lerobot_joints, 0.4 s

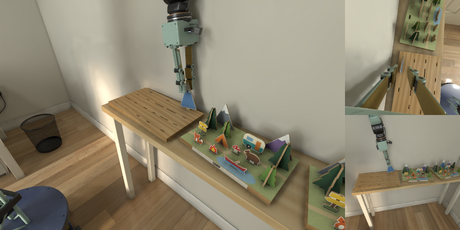R joints -36 60 94 -26 24 90, 754 452 891, 16 -11 -98, -51 -86 1, 36. Torso joints 307. Camera 844 -232 1184, -18 82 -54, 98 21 0
{"j1.pos": -36.0, "j2.pos": 59.5, "j3.pos": 94.5, "j4.pos": -25.5, "j5.pos": 24.4, "j6.pos": 90.1, "grip.pos": 20, "t1.pos": 306.9}

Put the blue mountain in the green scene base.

{"j1.pos": -35.9, "j2.pos": 60.6, "j3.pos": 94.3, "j4.pos": -27.0, "j5.pos": 23.1, "j6.pos": 91.4, "grip.pos": 20, "t1.pos": 307.0}
